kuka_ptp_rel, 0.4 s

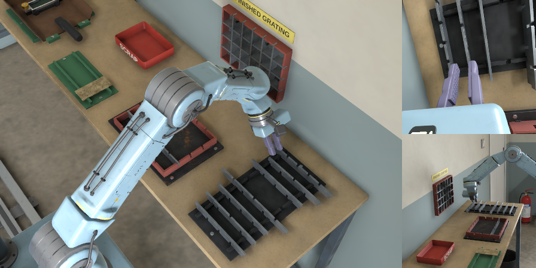R joints -2 47 7 83 -67 75 -79, 651 -53 81, -1 -58 -82, -100 0 1, 16. Torso joints 510. Base. Camera -5 -535 1145, 40 48 -78, 77 -64 0

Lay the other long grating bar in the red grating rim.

PTP_REL {A1 3.20, A2 5.69, A3 -1.56, A4 -9.35, A5 -0.05, A6 0.27, A7 -6.22}
